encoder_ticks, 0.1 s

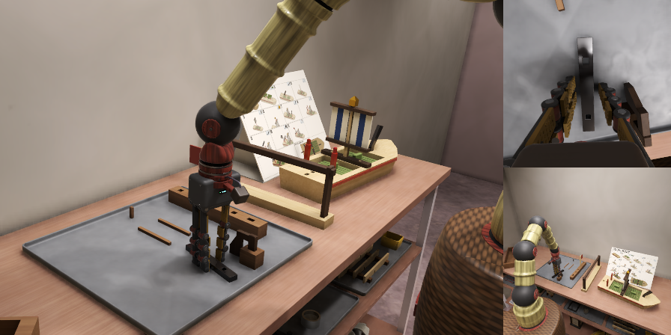R joints -14 27 35 85 0 33 35, 595 141 26, 0 0 -100, -36 -93 0, 36. Torso joints 253. Camera 133 919 562, 42 -84 -35, -88 -47 8
1888,2356,2446,3018,2045,2419,2447,36,253

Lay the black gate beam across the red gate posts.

1888,2357,2445,3017,2043,2419,2449,0,253
